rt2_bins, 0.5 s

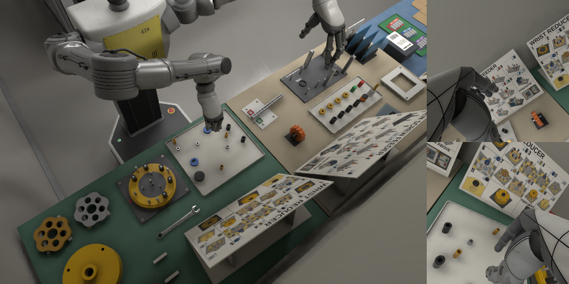R 496 84 115, -1 -1 -100, 95 -31 0, 16, tips 15 28 135, 16 73 136, 7 47 80, -11 44 71. L 591 382 404, 0 0 -100, -100 0 0, 104, tips 9 10 133, 25 -112 135, 7 -113 135, -11 -113 131. Base. Camera 915 -279 1025, -35 31 -88, 60 80 4

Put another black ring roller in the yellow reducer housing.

0 126 181 94 129 127 131 217 128 128 128 128 128 128 128 128 128 128 128 128 128 128 128 128 128 128 0 128 128 128 128 128 128 128 128 128 128 128 128 128 128 128
